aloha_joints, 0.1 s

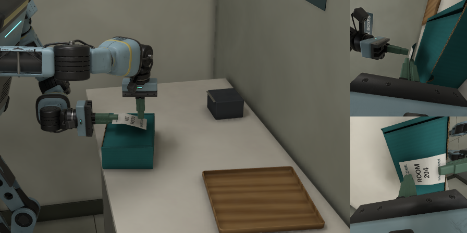R joints 109 6 -105 72 95 -76 -27, 528 4 135, 1 0 -100, -100 -5 -1, 0. L joints 41 11 -79 105 116 85 -8, 441 -4 123, 100 6 0, 0 1 -100, 0. Torso joints 471. Base. Camera 696 -1654 937, -3 90 -44, 100 4 1
[0.714, 0.188, -1.372, 1.826, 2.022, 1.485, -0.148, 0.00, 1.907, 0.100, -1.826, 1.256, 1.664, -1.329, -0.475, 0.00, 0.471, 0.000, 0.000, 0.000]

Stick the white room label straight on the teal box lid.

[0.702, 0.199, -1.378, 1.791, 2.007, 1.461, -0.103, 0.00, 1.871, 0.093, -1.838, 1.239, 1.639, -1.304, -0.478, 0.00, 0.471, 0.000, 0.000, 0.000]
